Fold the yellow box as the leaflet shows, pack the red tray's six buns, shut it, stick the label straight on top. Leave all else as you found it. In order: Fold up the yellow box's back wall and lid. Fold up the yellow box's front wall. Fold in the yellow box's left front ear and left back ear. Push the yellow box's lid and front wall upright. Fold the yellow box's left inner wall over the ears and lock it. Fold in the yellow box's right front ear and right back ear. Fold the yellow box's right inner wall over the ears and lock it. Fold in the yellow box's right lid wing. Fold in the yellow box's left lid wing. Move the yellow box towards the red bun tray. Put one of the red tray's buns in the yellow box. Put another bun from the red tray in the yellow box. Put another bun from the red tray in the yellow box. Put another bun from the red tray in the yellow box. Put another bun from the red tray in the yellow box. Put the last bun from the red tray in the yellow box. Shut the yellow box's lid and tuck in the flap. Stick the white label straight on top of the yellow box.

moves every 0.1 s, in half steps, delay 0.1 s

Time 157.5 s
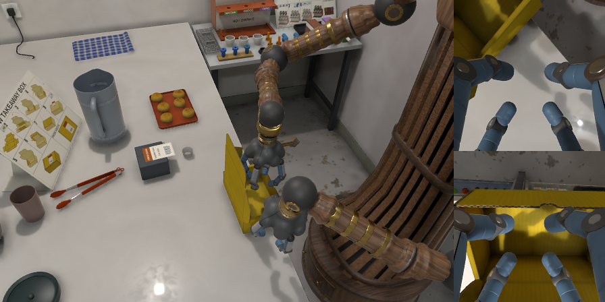C544 R527749470495600498454496411059t500461679i539500679m500539679r461500679e547690574 L534737411491595531595499530058t500539679i539500679m500461678r461500679e635699356

R486576502 L468496478513466495500
R497558505 L469496477512468493500
R500542504e509512500 L480498486509480495500
R500534504 L493498497503492499500
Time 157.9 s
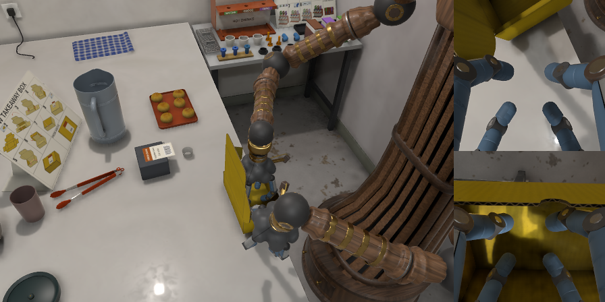C544 R523764468495600499454497411060t500460679i540500679m500540679r460500679e549694571 L526737406488592538584489553059t500539679i539500679m500461678r461500679e633700358

R500520504
L501500503
Rt500498501
hold
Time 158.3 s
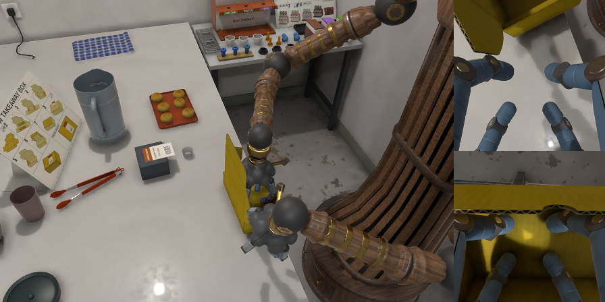C544 R523767469496600499454497411059t500462678i540501678m500540679r460500679e550694571 L525737405487591539582488556059t500539679i539500679m500461678r461500679e633700358

R501518503t500498502i500498502
Rt500499501i499498500m500498499r503500499
Rt500502500i495499499m500493498r507500498
Rt500505499i492499498m500490497r510500497 L500496504
R501518503498502504500t500504499
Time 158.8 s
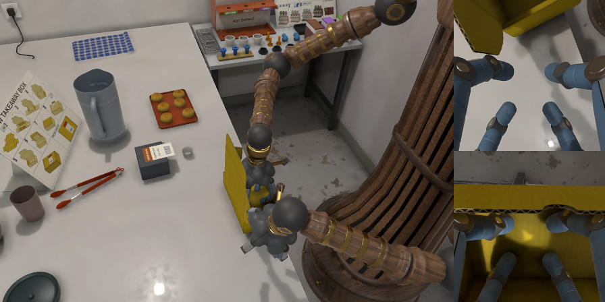C544 R523767469497600499454498411057t500462678i539501678m500538678r462500678e549694571 L525737405487591539582488556059t500539679i539500679m500461678r461500679e633700358

Ri496499499m500497499r503500499
Rt500499501i500499500m500502500r498500500
Rt500497501i502499501m500504501r496500501
Rt500496502i504499502m500505502r495500502 L490498498503496499500
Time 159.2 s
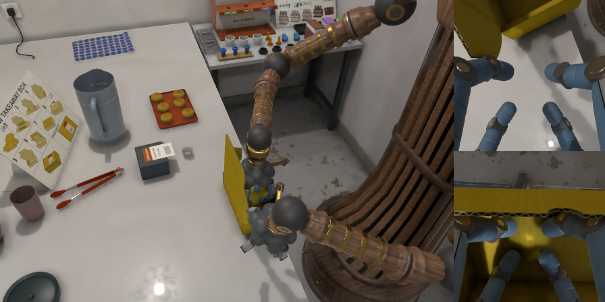C544 R523767469497600500454499411046t500466676i533501676m500531676r469500676e549694570 L525737405487591539582488556059t500539679i539500679m500461678r461500679e633700358

Ri505499503m500504502r496500502 L461498484510484494500
Rm500504501r497500501 L440498476514474489500
Rt500496503r497500501 L436498481515470487500
Ri506500502m500503501 L440496491514468489500e456482508
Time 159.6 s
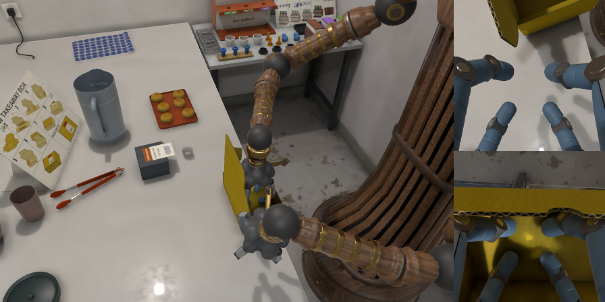C544 R523767469496600500454498411050t500465676i533500676m500535677r465500678e549694570 L518737402487589544575480563059t500539679i539500679m500461678r461500679e627698359

L446496501514470489500
Rm500502501 L457498520513474491500t500501500
Rt500495502 L469500547511478492500
L492502558507484494500
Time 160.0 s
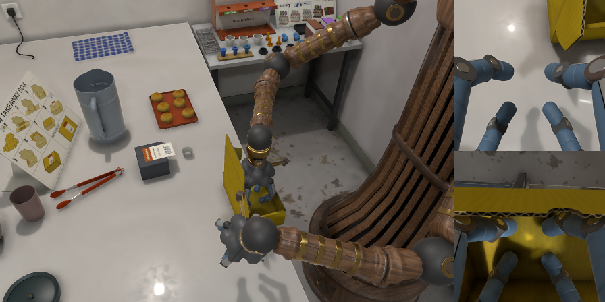C544 R523767469496600500454498411051t500466676i534501676m500537678r463500678e549695570 L506736402485585551557466574059t500539679i539500679m500461678r461500679e619696362

Rr498500501 L529502547
L556500531e546532502
L567500527e551532500
L560500533e541532506
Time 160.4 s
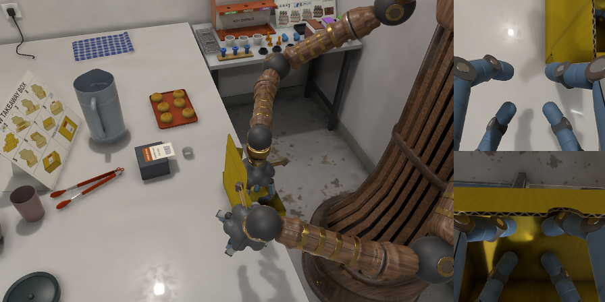C544 R523767469496600500454498411052t500465676i534500676m500537678r464500678e549695570 L510737412483584552551462577059t500540679i539500679m500461678r461500679e623701365

Rt500496502 L545496546e525526512
Ri504500502m500501500r499500500 L526490557500504500500t500502500i501500500m500498500r499500500e505514513
L502480561499508502500e480498510
Rt500497502 L488478558500510504500t500501500i498500499m500501499r502500499e465488508
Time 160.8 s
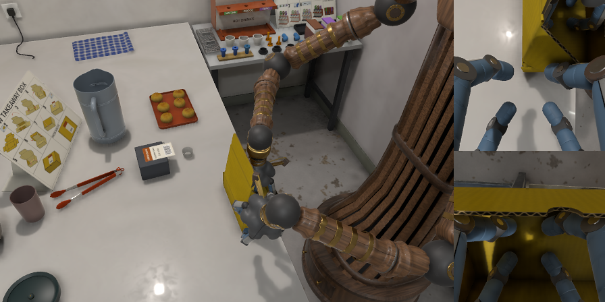C544 R523767469496600500454498411052t500465676i534500676m500537678r464500678e549695571 L520736421483584552552463577058t500538678i539500679m500461679r460500679e630707367

Rt500498502i502500502m500499500r501500500 L483488550499508506500t500498500i493500498m500507498r507500498
Rm500498500r502500500 L483498541497508505500t500492497i485500494m500515495r515500494
Ri501500501r502500499 L486498533496506503500t500484493i474500488m500526489r526500488
Ri502500501m500499500r501500500 L487498527t500477488i467501481m500534481r534500481
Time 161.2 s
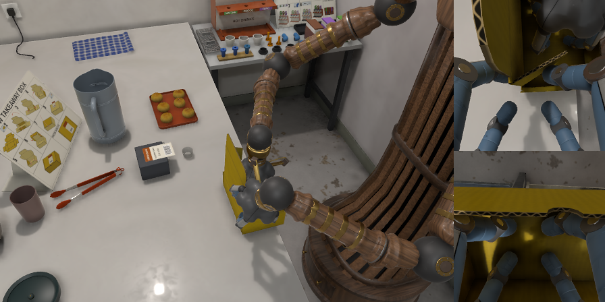C544 R523767469496600500454498411052t500465676i533500676m500536677r464500678e549695570 L516733432484584552558465574049t500534677i533499676m500466677r466500677e624706369

Rt500497502i503500501m500501500r499500500 L491498520497502501500i474502485m500525485r525500485
Ri504500502m500502501r498500501 L494496513t500485493i480503489m500516491r515500492
Rt500496502r498500501 L497496512498500499500t500489495i485503492m503514493r508500497
Ri505500502m500503501r498500501 L497496512
